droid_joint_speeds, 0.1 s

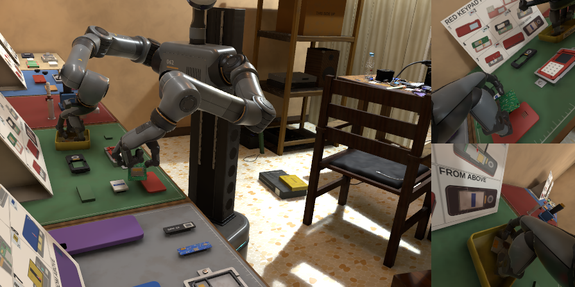R joints 103 24 -102 54 -86 106 -43, 602 -64 10, 0 -2 -100, -8 -100 2, 16, tips 17 24 108, 26 68 109, 6 44 67, -13 41 60. L joints 49 53 -20 79 81 -81 -17, 676 295 45, -8 -8 -99, -77 64 1, 21, tips 17 -20 107, 26 -71 109, 6 -44 66, -13 -42 59. Torso joints 464. Base. Camera 1321 948 450, -79 -52 -34, -56 82 6

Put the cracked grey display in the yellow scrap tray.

[-0.04, -0.01, -0.01, -0.01, -0.01, -0.04, 0.01, 0.86, 0.000, 0.000, 0.000, 0.000, 0.000, 0.000, 0.000, 0.000, 0.000, 0.000, 0.000, 0.000, 0.01, 0.00, 0.00, -0.01, 0.00, 0.00, 0.00, 0.93, 0.000, 0.000, 0.000, 0.000, 0.000, 0.000, 0.000, 0.000, 0.000, 0.000, 0.000, 0.000, 0.000, 0.000, 0.000, 0.00]
